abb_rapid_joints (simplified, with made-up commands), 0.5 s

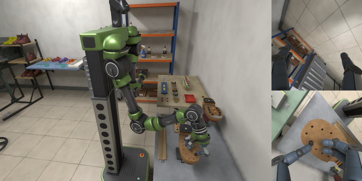R joints 19 14 113 -13 -97 -161, 509 -383 1030, -10 9 -99, -73 67 14, 24, tips 0 -21 129, 12 20 130, -12 19 131. L joints 79 -14 117 -28 -108 -33, 83 564 885, -2 48 -88, -70 -63 -33, 126, tips 0 75 145, 12 -74 147, -12 -74 147. Torso joints 698. Base. Camera 306 -954 1703, -16 86 -48, 99 16 -3
T_ROB_R: MoveAbsJ [18.8,13.6,113.5,-12.7,-97.2,-160.8], v10, fine, tool0;
T_ROB_R: g_MoveTo 23.8;
T_ROB_R: Set_thumb [0.0,-21.2,129.5];
T_ROB_R: Set_index [11.5,20.1,130.4];
T_ROB_R: Set_middle [-11.5,19.3,131.2];
T_ROB_L: MoveAbsJ [78.9,-14.3,116.8,-27.9,-108.4,-33.3], v10, fine, tool0;
T_ROB_L: g_MoveTo 126.1;
T_ROB_L: Set_thumb [0.0,75.2,145.4];
T_ROB_L: Set_index [11.5,-74.1,146.5];
T_ROB_L: Set_middle [-11.5,-74.1,146.5];
Set_torso [698.4];
Set_base [0.0,0.0,0.0];

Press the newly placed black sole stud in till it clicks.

T_ROB_R: MoveAbsJ [19.7,15.2,109.5,-10.2,-100.4,-160.8], v40, fine, tool0;
T_ROB_R: g_MoveTo 23.6;
T_ROB_R: Set_thumb [0.0,-20.8,129.3];
T_ROB_R: Set_index [11.5,20.4,130.4];
T_ROB_R: Set_middle [-11.5,19.5,131.1];
Set_base [-0.1,0.0,0.0];
